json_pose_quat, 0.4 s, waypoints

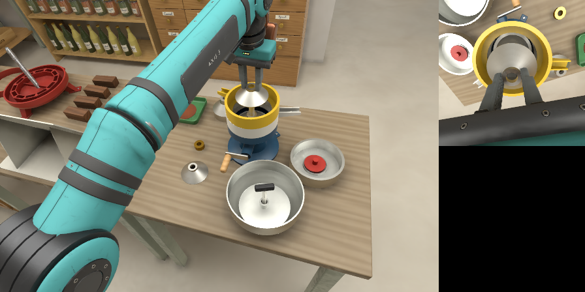R 835 -270 265, 0 0 -100, 26 97 0, 28. Camera 274 -342 721, 60 20 -78, 18 -98 -12
{"arm": {"position": [0.835, -0.270, 0.265], "rotation": [0.001, -0.130, -0.992, 0.000], "gripper": 0.028}}

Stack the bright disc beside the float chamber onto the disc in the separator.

{"arm": {"position": [0.834, -0.269, 0.222], "rotation": [0.000, -0.130, -0.992, -0.001], "gripper": 0.000}}
